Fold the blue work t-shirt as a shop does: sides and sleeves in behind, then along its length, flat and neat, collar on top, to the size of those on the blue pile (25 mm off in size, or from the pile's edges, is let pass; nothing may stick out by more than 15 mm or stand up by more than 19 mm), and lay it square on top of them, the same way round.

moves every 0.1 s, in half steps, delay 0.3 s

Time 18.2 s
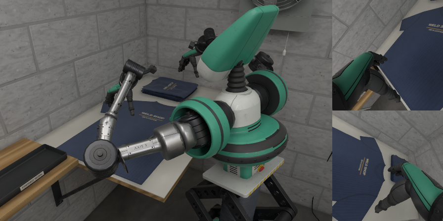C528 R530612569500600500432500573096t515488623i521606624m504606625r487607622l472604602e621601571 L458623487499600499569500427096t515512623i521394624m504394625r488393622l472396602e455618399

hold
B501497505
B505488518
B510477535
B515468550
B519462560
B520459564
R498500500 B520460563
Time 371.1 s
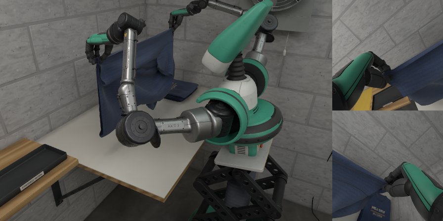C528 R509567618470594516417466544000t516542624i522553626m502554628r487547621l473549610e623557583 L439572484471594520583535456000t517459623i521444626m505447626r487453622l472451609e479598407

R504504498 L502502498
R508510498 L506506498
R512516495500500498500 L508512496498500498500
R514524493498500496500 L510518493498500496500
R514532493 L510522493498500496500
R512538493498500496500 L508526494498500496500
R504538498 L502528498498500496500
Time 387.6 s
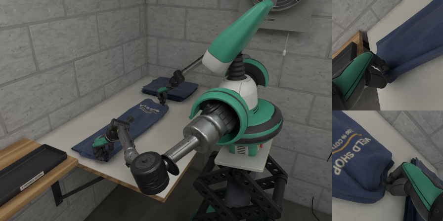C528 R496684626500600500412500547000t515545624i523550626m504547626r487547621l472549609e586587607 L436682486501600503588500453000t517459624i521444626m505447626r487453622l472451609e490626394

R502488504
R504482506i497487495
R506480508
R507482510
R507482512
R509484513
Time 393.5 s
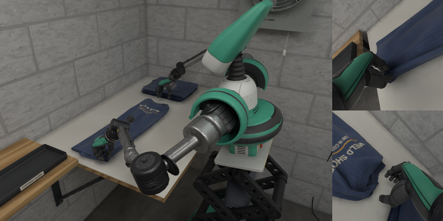C528 R497674630500600500408500540054t514512624i522581627m504580626r487581622l472580610e591583607 L436682486501600503588500453000t517459624i521444626m505447626r487453622l472451609e490626394

R489516485500492500500t500501501
R495518490500494500500
R498520496
R500522498
R500522498
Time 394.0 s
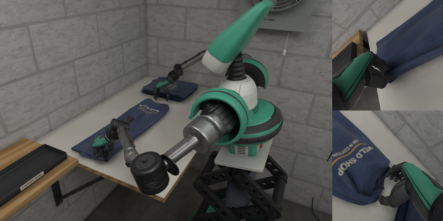C528 R493676626500600500405500532056t515511624i521582625m504582625r488583622l472584609e588584607 L436682486501600503588500453000t517459624i521444626m505447626r487453622l472451609e490626394

R500522500
R502518500
R500510500
hold
R500500500
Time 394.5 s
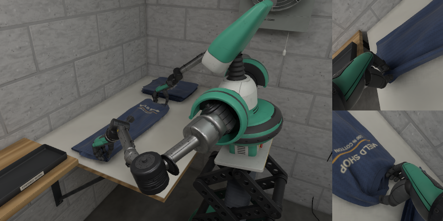C528 R493682625500600500405500531055t515512625i521582625m504582625r488583622l472584609e585586607 L436682486501600503588500453000t517459624i521444626m505447626r487453622l472451609e490626394

hold
hold
R502502500
R502506500
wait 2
R500500500
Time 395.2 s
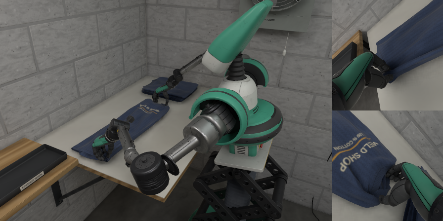C528 R493684625500600500405500531055t515512625i521582625m504582625r488583622l472584609e584586607 L436682486501600503588500453000t517459624i521444626m505447626r487453622l472451609e490626394

Rt500499499
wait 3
R500502500
Ri500499500
R500502500
Rt500501501
hold
Ri500499500m500499500r500499500
Rt500505500i500495500m500495500r500495500l500496500
Rt500504500
Rt500505500i500495500m500495500r500495500l500496500
Rt500505500i500495500m500495500r500495500l500496500
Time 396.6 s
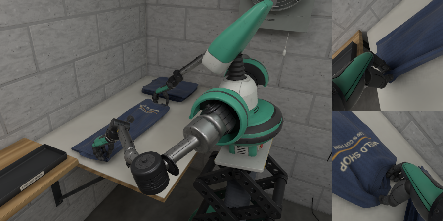C528 R493685625500600500405500531055t515512625i521582625m504582625r488583622l472584609e584587607 L436682486501600503588500453000t517459624i521444626m505447626r487453622l472451609e490626394

Ri500495500m500495500r500495500l500496500
Rt500504500i500495500m500495500r500495500l500496500
Rt500505500i500495500m500495500r500495500l500496500
Rt500505500i500495500m500496500r500495500l500496500
Rt500505500i500495500m500496500r500495500l500496500
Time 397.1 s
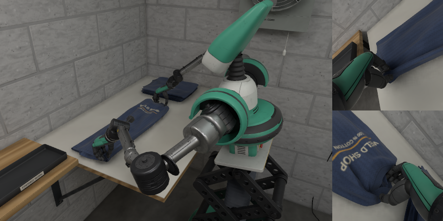C528 R493685625500600500405500531041t515517625i521574625m504573625r488574622l472577609e584587607 L436682486501600503588500453000t517459624i521444626m505447626r487453622l472451609e490626394

Rt500506499i500495500m500496500r500495500l500495500
Rt500506499i500495500m500496500r500495500l500495500
Rt500506500i500495500m500496500r500495500l500495500
Ri500494500m500496500r500495500l500495500
Rt500504500i500494500m500496500r500495500l500494500
